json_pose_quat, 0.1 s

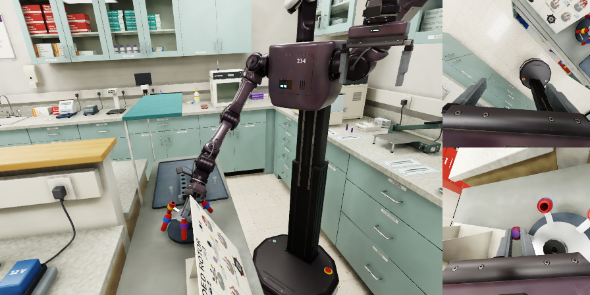R 669 -131 124, 70 13 -70, -30 -84 -45, 14. L 421 355 608, 0 0 -100, 0 -100 0, 110. Base. Camera 1098 518 684, -66 -66 -36, -70 72 -5
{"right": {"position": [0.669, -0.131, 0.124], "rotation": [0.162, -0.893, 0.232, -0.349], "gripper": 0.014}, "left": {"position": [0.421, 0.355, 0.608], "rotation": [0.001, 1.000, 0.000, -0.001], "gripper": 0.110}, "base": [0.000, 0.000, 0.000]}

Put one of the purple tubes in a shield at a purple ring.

{"right": {"position": [0.669, -0.130, 0.123], "rotation": [0.163, -0.893, 0.232, -0.350], "gripper": 0.027}, "left": {"position": [0.421, 0.354, 0.608], "rotation": [0.000, 1.000, 0.000, 0.000]}}
